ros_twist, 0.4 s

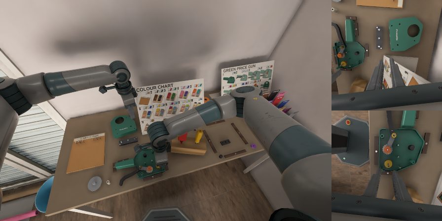R 392 5 87, 1 -1 -100, 99 11 1, 32. L 605 148 199, 0 0 -100, 92 38 0, 18. Base. Camera 135 -2 764, 65 -4 -76, -6 -100 0

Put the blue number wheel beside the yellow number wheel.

right_twist: {linear: {x: -0.013, y: -0.262, z: 0.079}, angular: {x: 0.01, y: 0.02, z: 0.00}}
right_gripper: {position: 0.040}
left_twist: {linear: {x: 0.000, y: -0.002, z: 0.000}, angular: {x: 0.00, y: 0.00, z: 0.00}}
left_gripper: {position: 0.018}
cmd_vel: {linear: {x: 0.000, y: 0.000}, angular: {z: 0.000}}
